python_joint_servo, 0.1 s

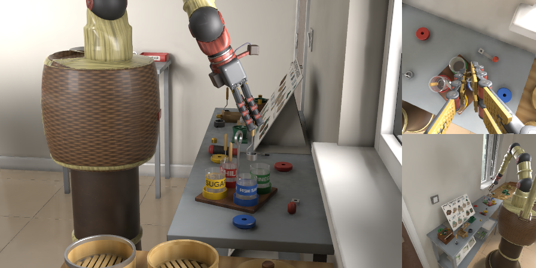R joints 54 32 22 89 45 39 67, 506 -444 226, 42 17 -89, 38 -92 0, 8. Torso joints 424. Camera 472 -1832 603, -7 96 -29, 100 7 1
arm.servo_j([0.941, 0.552, 0.391, 1.558, 0.787, 0.675, 1.170])
arm.gripper.move(0.008)
torso.move(0.424)

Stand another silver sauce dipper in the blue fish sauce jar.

arm.servo_j([0.976, 0.591, 0.393, 1.523, 0.798, 0.660, 1.168])
arm.gripper.move(0.000)
